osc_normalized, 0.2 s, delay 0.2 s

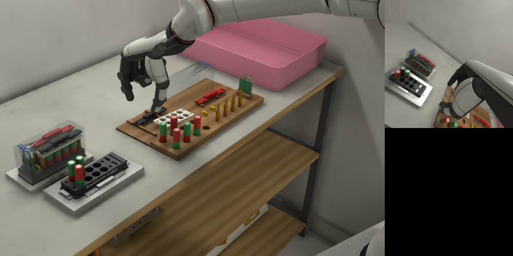R 654 256 960, 4 3 -100, 94 33 4, 37, tips 22 26 176, 21 107 178, 9 62 105, -14 57 94, -31 56 84. Camera -343 787 1604, 70 -47 -54, -54 -84 4

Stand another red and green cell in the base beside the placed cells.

[0.031, -0.289, -0.057, -0.011, -0.006, -0.145, 0.71, -0.001, 0.026, -0.003, 0.001, -0.022, -0.002, 0.000, 0.000, 0.000, -0.003, 0.000, -0.006, 0.000, 0.000, 0.000]
